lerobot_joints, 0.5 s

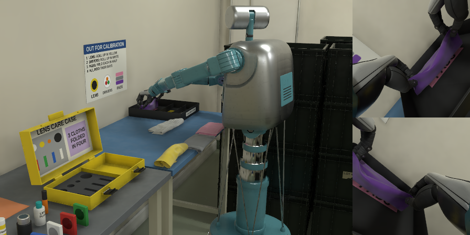R joints 61 4 -31 41 10 -36 21, 749 -147 890, 32 3 -95, 94 8 32, 0, tips 15 41 123, 18 57 125, 5 56 124. L joints 74 -3 -86 33 22 -35 65, 726 25 878, 32 -3 -95, -94 9 -32, 1, tips 16 -42 123, 19 -59 126, 3 -58 125. Torso joints 324. Base. Camera -776 1949 1462, 53 -81 -26, -84 -55 1
{"right_j1.pos": 60.6, "right_j2.pos": 3.7, "right_j3.pos": -31.3, "right_j4.pos": 41.2, "right_j5.pos": 10.1, "right_j6.pos": -36.4, "right_j7.pos": 20.6, "right_grip.pos": 0, "right_thumb_x.pos": 15.1, "right_thumb_y.pos": 41.5, "right_thumb_z.pos": 122.6, "right_index_x.pos": 18.3, "right_index_y.pos": 57.4, "right_index_z.pos": 125.3, "right_middle_x.pos": 4.7, "right_middle_y.pos": 55.7, "right_middle_z.pos": 124.1, "left_j1.pos": 74.5, "left_j2.pos": -3.3, "left_j3.pos": -86.1, "left_j4.pos": 32.7, "left_j5.pos": 22.4, "left_j6.pos": -34.6, "left_j7.pos": 65.1, "left_grip.pos": 2, "left_thumb_x.pos": 16.2, "left_thumb_y.pos": -41.9, "left_thumb_z.pos": 122.7, "left_index_x.pos": 18.6, "left_index_y.pos": -59.2, "left_index_z.pos": 125.6, "left_middle_x.pos": 3.4, "left_middle_y.pos": -57.5, "left_middle_z.pos": 125.0, "t1.pos": 323.8, "forward.pos": 0.0, "left.pos": 0.0, "turn_left.pos": 0.0}

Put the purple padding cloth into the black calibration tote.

{"right_j1.pos": 59.6, "right_j2.pos": 4.2, "right_j3.pos": -31.3, "right_j4.pos": 42.4, "right_j5.pos": 12.4, "right_j6.pos": -40.7, "right_j7.pos": 19.0, "right_grip.pos": 0, "right_thumb_x.pos": 18.6, "right_thumb_y.pos": 63.4, "right_thumb_z.pos": 112.4, "right_index_x.pos": 19.6, "right_index_y.pos": 38.1, "right_index_z.pos": 117.0, "right_middle_x.pos": 4.9, "right_middle_y.pos": 48.6, "right_middle_z.pos": 120.5, "left_j1.pos": 73.9, "left_j2.pos": -4.4, "left_j3.pos": -85.0, "left_j4.pos": 31.0, "left_j5.pos": 28.6, "left_j6.pos": -36.0, "left_j7.pos": 58.8, "left_grip.pos": 0, "left_thumb_x.pos": 18.2, "left_thumb_y.pos": -64.9, "left_thumb_z.pos": 111.7, "left_index_x.pos": 19.6, "left_index_y.pos": -39.2, "left_index_z.pos": 117.6, "left_middle_x.pos": 4.3, "left_middle_y.pos": -49.2, "left_middle_z.pos": 120.8, "t1.pos": 323.8, "forward.pos": 0.0, "left.pos": 0.0, "turn_left.pos": 0.0}
